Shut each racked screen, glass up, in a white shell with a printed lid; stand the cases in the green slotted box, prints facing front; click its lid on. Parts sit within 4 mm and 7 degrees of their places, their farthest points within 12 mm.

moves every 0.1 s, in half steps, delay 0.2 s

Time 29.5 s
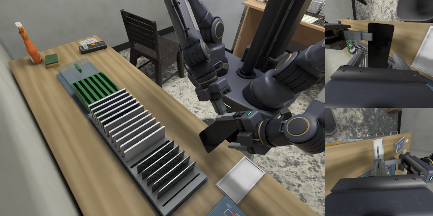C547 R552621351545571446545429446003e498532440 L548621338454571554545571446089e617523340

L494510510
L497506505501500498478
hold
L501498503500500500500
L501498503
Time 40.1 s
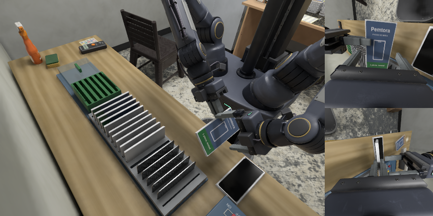C547 R548620349545571446545430445007e497533440 L548620337455571555545571446103e615522342

L500500504
L496508511502500504500
L493516521504502505500
L493520521
L492516518502500501500
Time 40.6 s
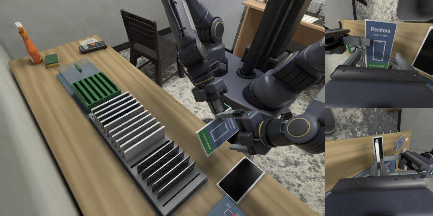C547 R548620349545571446545429445007e497533440 L548621338454570555545571446103e615522341

L493510512
L496504507500500500474
hold
hold
hold
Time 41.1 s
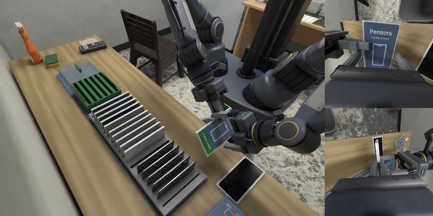C547 R548620349545571446545429445007e497533440 L546625342454568556543573447103e612524339

hold
hold
hold
hold
R501500503500500500513
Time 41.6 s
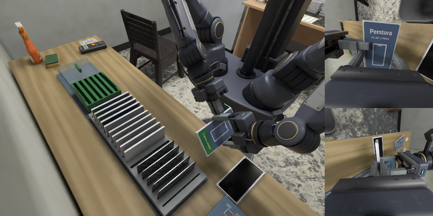C547 R548620349545571446545429445007e497533440 L546625342454568556543573447085e612524339

hold
hold
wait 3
R501496503500500500505 L502500501
R497492505 L507508495498500499500
R493486512 L512520486496500495500
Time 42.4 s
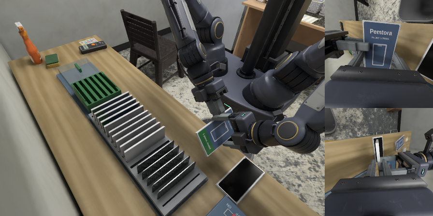C547 R548620349545571446545429445025e497533440 L546625342454568556543573447085e612524339

R485476522 L521534475485500487500
R481466526 L526542466474500481500
R482470524 L528546463469500478500
R488480516 L526546462468500475500
R495490509 L526544462469500473500
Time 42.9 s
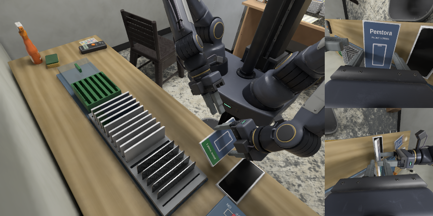C547 R545615353545571446545429445025e497531447 L550632335461579547550561439085e611524338

L527542460468500475500
L529542461468500475500
L529542461468500475500
L528542463469500473500
L526540462468500475500
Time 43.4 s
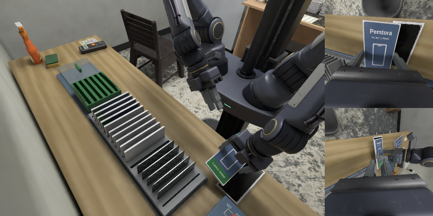C547 R544613354545571446545429445025e498530450 L557644325481596523561530426085e603524340

L523534467472500480500
L518524476479500484500
L511512485
hold
L502498501
